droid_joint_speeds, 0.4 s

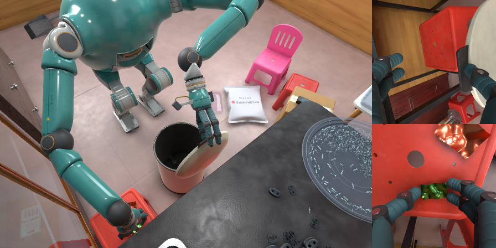R joints 88 56 -39 56 65 -80 -88, 679 -367 307, 0 1 -100, -20 98 1, 36, tips 0 -27 146, 12 26 147, -12 26 147. L joints 151 52 -97 108 -130 61 -93, 691 -43 653, 74 -28 -61, -57 20 -79, 88, tips 0 53 146, 12 -52 147, -12 -52 147. Torso joints 72. Camera 913 -301 1242, -43 33 -84, 62 79 0

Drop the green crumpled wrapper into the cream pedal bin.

[0.01, -0.01, 0.00, -0.02, -0.01, 0.01, -0.01, 0.85, 0.000, 0.015, 0.000, 0.000, -0.018, 0.000, 0.000, -0.018, 0.000, 0.02, 0.09, 0.05, 0.36, -0.02, 0.34, 0.37, 0.30, 0.000, 0.000, 0.000, 0.000, 0.000, 0.000, 0.000, 0.000, 0.000, 0.000]
